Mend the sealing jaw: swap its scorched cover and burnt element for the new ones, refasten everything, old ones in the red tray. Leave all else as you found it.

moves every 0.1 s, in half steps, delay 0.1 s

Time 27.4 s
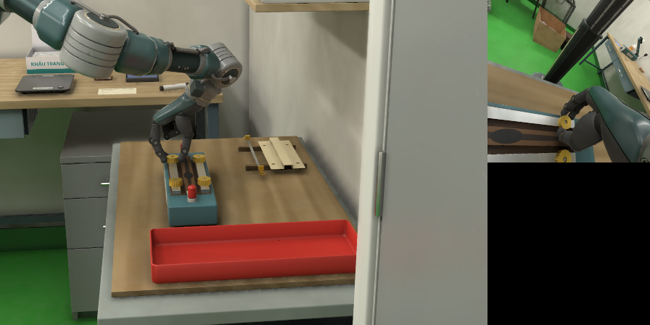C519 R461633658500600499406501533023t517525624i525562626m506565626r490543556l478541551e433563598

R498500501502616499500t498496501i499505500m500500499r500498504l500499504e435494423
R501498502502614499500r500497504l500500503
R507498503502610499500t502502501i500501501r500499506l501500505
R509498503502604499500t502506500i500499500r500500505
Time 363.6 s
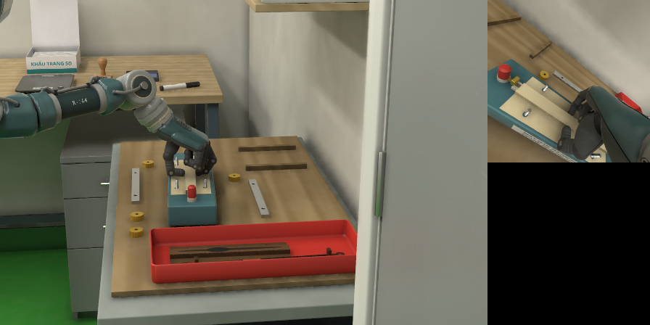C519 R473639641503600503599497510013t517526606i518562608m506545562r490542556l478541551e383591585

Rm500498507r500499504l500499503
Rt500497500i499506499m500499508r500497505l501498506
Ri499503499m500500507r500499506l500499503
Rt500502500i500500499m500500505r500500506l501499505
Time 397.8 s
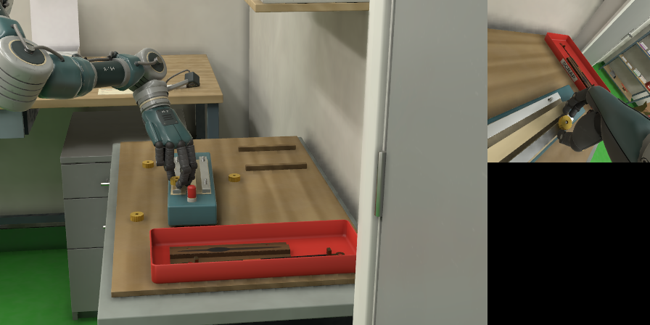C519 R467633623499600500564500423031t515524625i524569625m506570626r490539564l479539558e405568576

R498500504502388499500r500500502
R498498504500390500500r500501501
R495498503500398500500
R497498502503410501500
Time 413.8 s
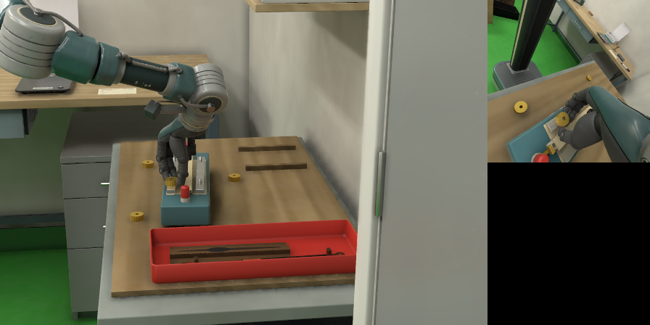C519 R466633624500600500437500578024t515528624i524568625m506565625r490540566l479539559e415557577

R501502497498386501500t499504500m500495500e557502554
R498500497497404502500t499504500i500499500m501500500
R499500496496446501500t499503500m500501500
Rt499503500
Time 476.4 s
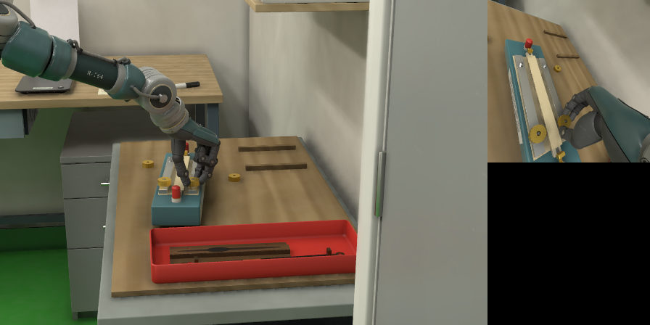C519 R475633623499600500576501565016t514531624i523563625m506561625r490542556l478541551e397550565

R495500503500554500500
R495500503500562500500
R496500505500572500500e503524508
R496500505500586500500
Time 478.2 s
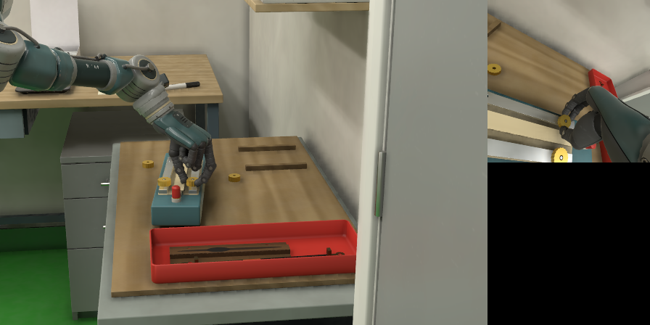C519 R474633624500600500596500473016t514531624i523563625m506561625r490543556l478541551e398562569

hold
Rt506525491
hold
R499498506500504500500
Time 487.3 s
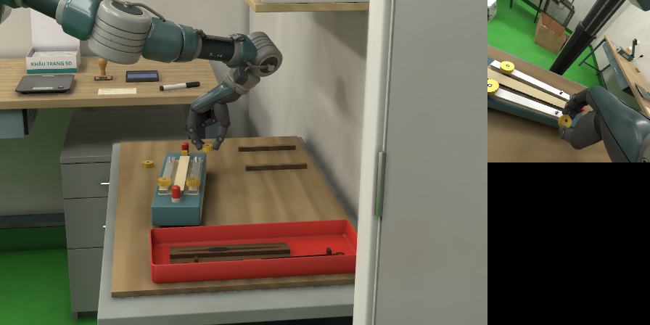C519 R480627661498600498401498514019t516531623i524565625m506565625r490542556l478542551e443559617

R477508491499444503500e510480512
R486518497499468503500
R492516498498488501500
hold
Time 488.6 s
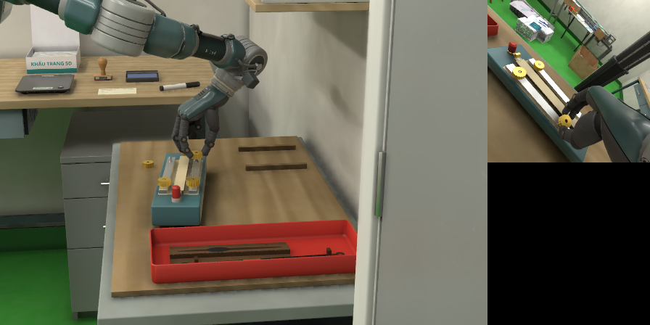C519 R475631658497600499404497471019t516531623i524565625m506565625r490542556l478542551e445557618

R498498501
hold
Rt500508498m500494498r500501500
R498502501t500509498
R497506502499508498500
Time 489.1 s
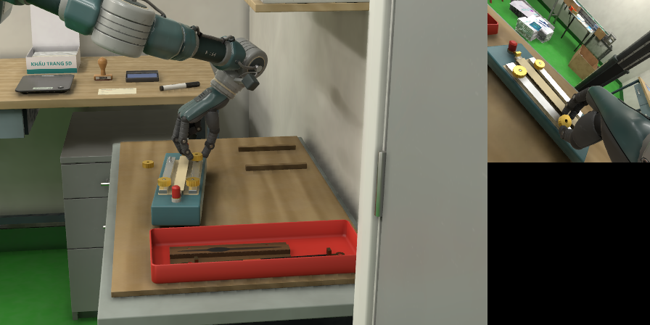C519 R475631658497600499404497471019t516531623i524565625m506564625r490542556l478542551e445557618

R494506502499544496500
R494502502501586494500m500494497
R493502500501608497500e469512434
R494500502499612498500
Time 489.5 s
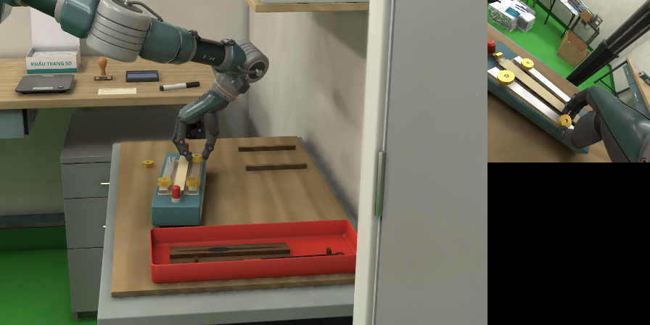C519 R475632658499600500400499502018t515531624i524564625m506564625r490543556l478542551e442559613

R497500502500612500500
R497500502502612499500e447504415
R497500502502612499500
R497500502502612499500
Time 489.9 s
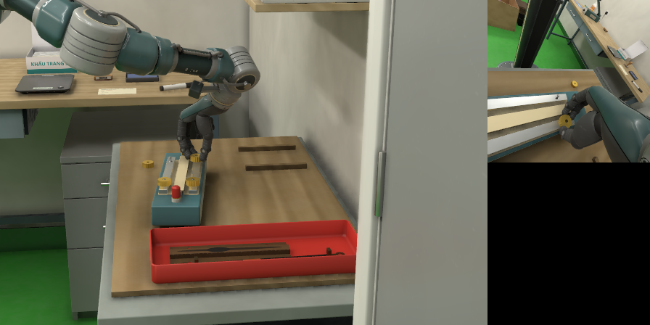C519 R474632658499600499432500574018t514531624i524564625m506563624r490543556l478542551e433560597

R497500502502608499500t502510498m500495499
R497500502500604500500e449480440
R495500503500592500500
R497502502502578499500
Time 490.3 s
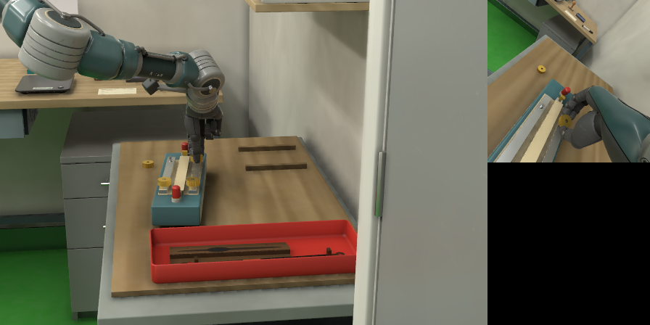C519 R474632658499600499504501600018t514531624i524564625m506564625r490543556l478542551e421558582

R497502502502566499500
R495502503500560500500
R496502505498556501500
R498502504500554500500t503510497m500495498
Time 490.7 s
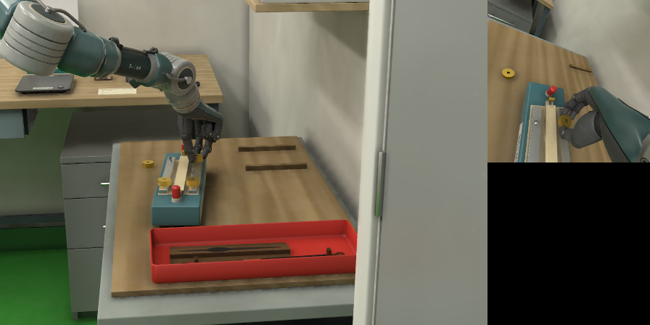C519 R474632658499600500552500585018t514531624i524564625m506564625r490543556l478542551e416556577

R497502502500560500500
R497502502497568499500
R498502504497584499500
R498502504500598500500
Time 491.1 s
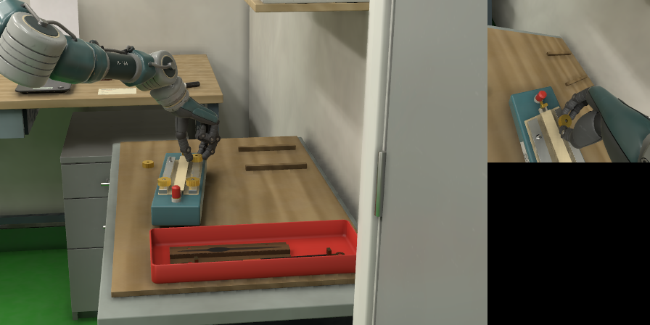C519 R474632658499600500583501555018t515532624i524564625m506564625r490543556l478542551e412561577

R499502503500608500500e513566553
R499502503497612499500t502509498
R499502503497612499500t501504499i500499500m500498499
R499500503498612501500t500500499i500501500m500501500e530564593
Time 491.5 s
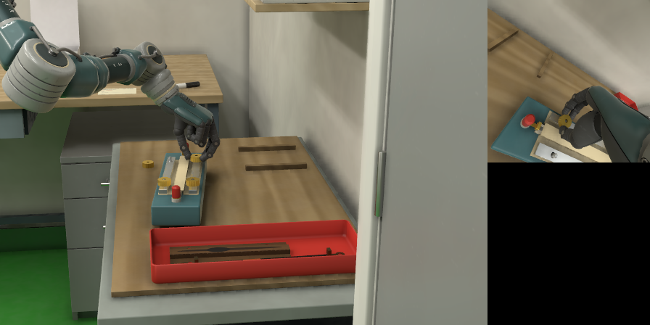C519 R474632659499600501599501484018t515531624i524564625m506564625r490543556l478542551e414575587

R498500501498582501500t500499500
R497500502497538502500t501499500i500502500m500502500
Rt501499500i500503500m500502500
Rt501497500i500505500m500504500
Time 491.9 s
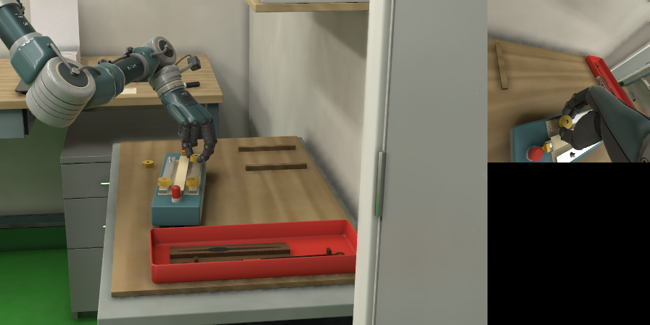C519 R474632659500600501575501434022t514529624i524566625m506566625r490543556l478542551e419584601

Rt500494500m500505500r500498503l501498502
Rr500497504l500499502
R498500501500486500500r500498507l501498506
R498498501500446500500i500501500l500499504
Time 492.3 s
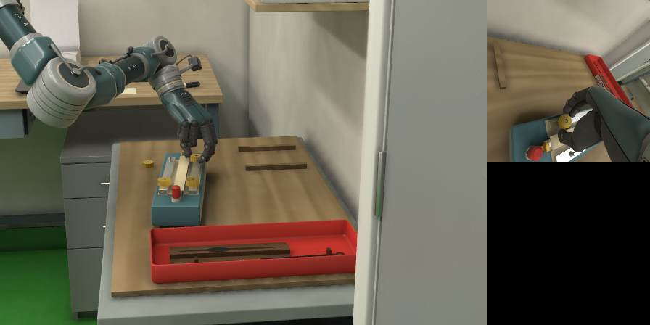C519 R474632659499600500575501434032t515524624i524570625m506571625r490541559l478541553e419584601

R497496499500408500500r500500504e478446419
R497496499500392500500r500500502l500500502
R497496499500390500500r500500502
R497496502500390500500e478426430
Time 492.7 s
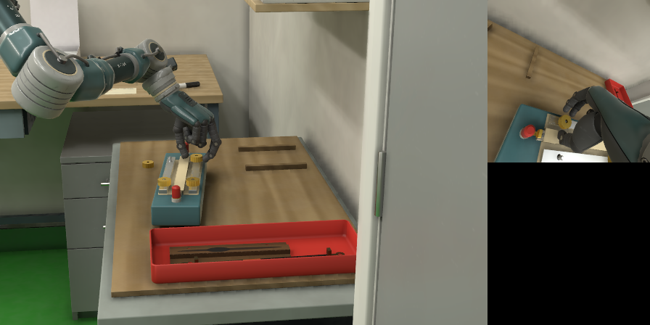C519 R474632659499600499598501483034t515523624i524571625m506571625r490540564l478540557e415575588

R498494501502394499500l501500502
R498496501503408501500
R498496501503422501500
R498496501502434499500
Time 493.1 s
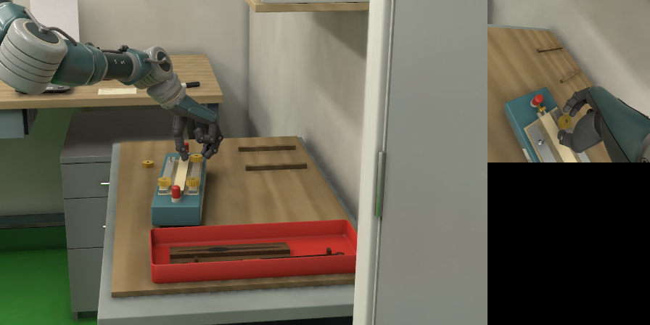C519 R474632659499600499584502554034t515523624i524571625m506571625r490540566l479539559e412562577

R500498500502442499500
R500498500500446500500
R500498500500444500500
R498498504500438500500
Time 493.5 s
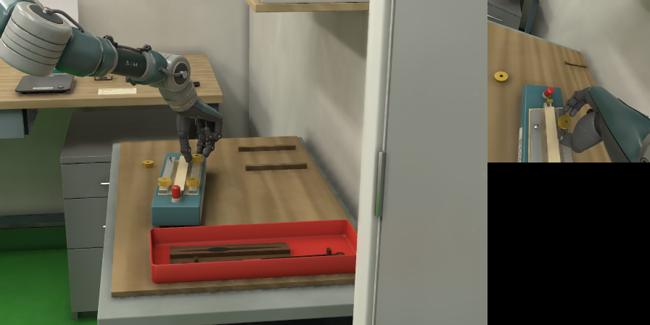C519 R474632658499600499553501585034t515523624i524571625m506571625r490540566l479539560e416555577

R498500504501430502500
R499498503501416502500
R498498504501404502500
R498498504502394499500e555514562
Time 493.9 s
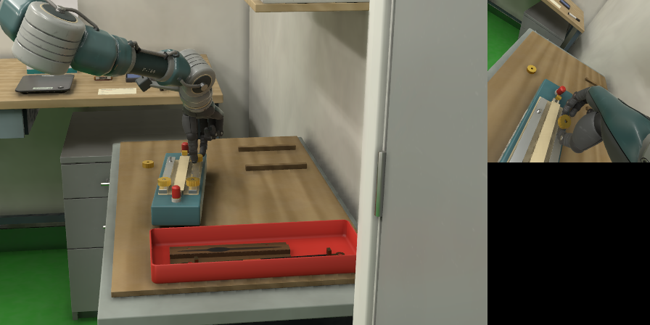C519 R474632658499600499505501600034t515523624i524571625m506571625r490540566l479539560e421557581

R498498504502390499500
R497500502500388500500
R497500502498388501500t500501500i500499500m500498500e561500589
R498502501497388499500t500504500i500496500m500496500
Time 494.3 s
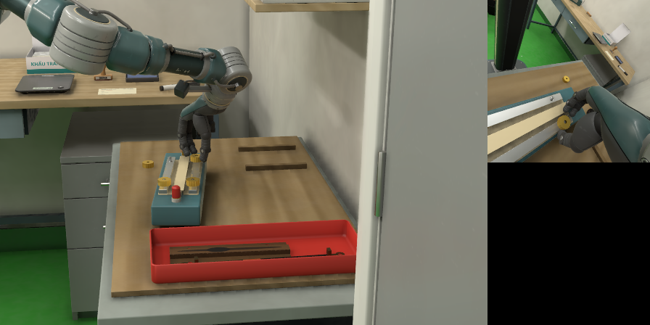C519 R474632659500600501433499574034t515523624i524571625m506571625r490540566l479539560e433559596

R498502501497388499500m500496500
R496502501497388499500i500496500m500496500e538488576
R497502499497394499500t500503500i500496500m500496500
R500502500497428499500m500496500
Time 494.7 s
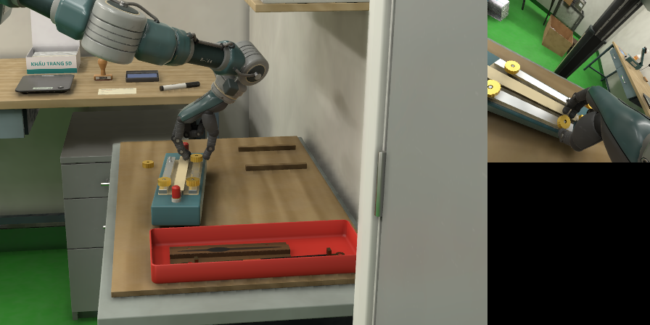C519 R474632659499600501400499502026t515526624i524567625m506567625r490540566l479539560e442558612

R498502501t500503500i500496500m500496500
Rt500503500i500501500m500496500
Rt500499500m500498500
R498500501500500500500t501503499i499499499
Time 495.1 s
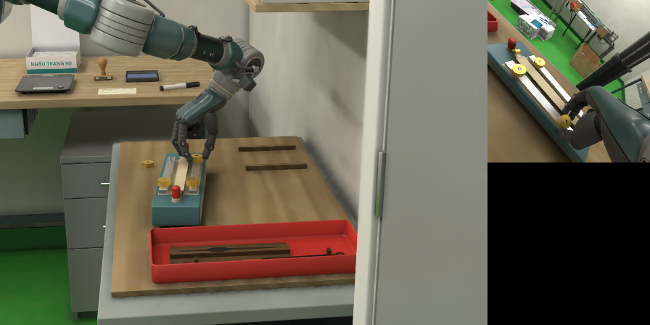C519 R474632659499600500404499471020t515528624i524565625m506563625r490540566l479539560e444557617

Rt501508498i499496499m500497498r500500497l500500497
R498500501500520500500t501507498
R498500501499562498500t501508498i499496499m500496498r500500497
R497498499499596498500t501510498i499495499m500495498r500500497l501501498e477510450
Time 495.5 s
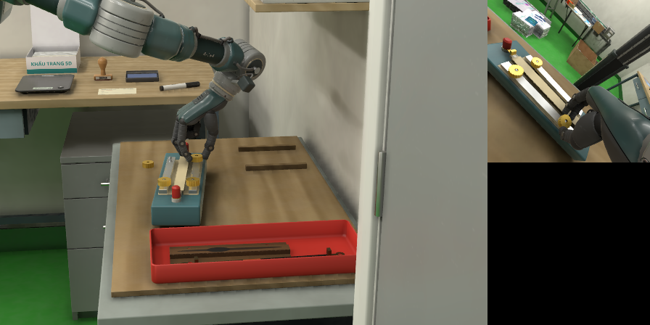C519 R474633659499600500402499482019t515530624i524564625m506562625r490540563l479540557e444557616

R497498499500610500500t501511497i499494499l501501498
R496498501500612500500t502513497i499493499m500494498r500500497l501501498
R496500501502612499500t503515495i499492498m500493497r500501497l500500498e452504416
R496500501501612497500t504517495m500492497l500500498
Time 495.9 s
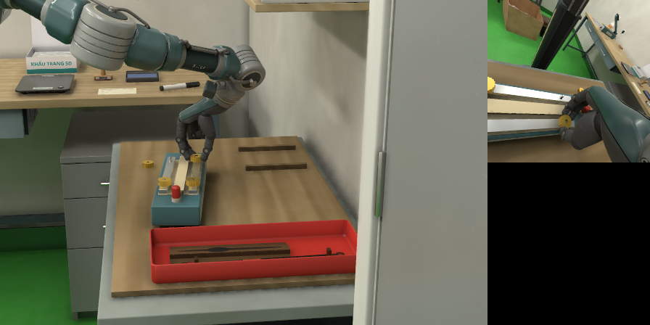C519 R474632658499600499418500557018t513530624i524563625m506562625r490540560l479541554e438560604

R496498501499612498500r500501497l500500498
R496500501500610500500l500501498
R496500501502606499500r500501498e443484432
R496500501501600497500
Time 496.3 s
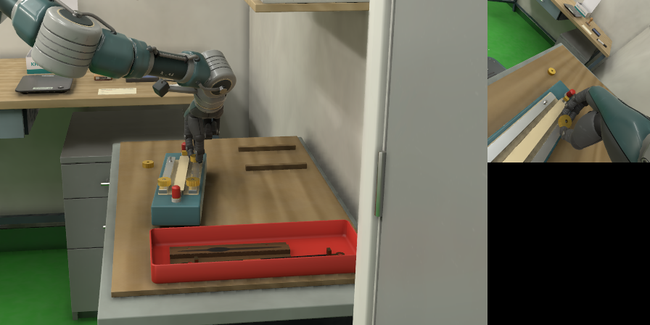C519 R474633658499600499484501599017t513531624i524563625m506562625r490541557l478541552e425559587

R497498502501586497500
R495500503502574499500t504516495i498491497r499501499l500500499e471494474
R495500503500564500500e472508483
R495500503499556498500
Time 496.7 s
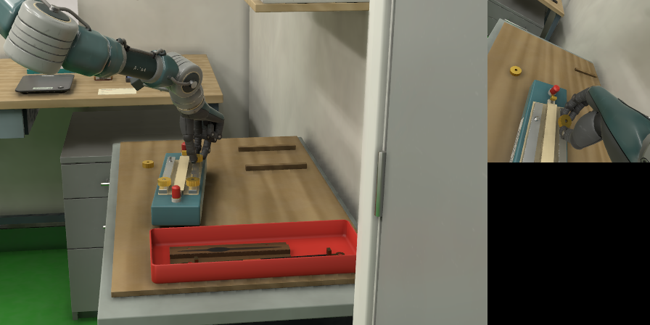C519 R474633658499600500543500590017t514531624i524564625m506562625r490542556l478542551e417555578

R495500503499554498500
R495500503500556500500
R495500503500562500500
R495500503497572499500
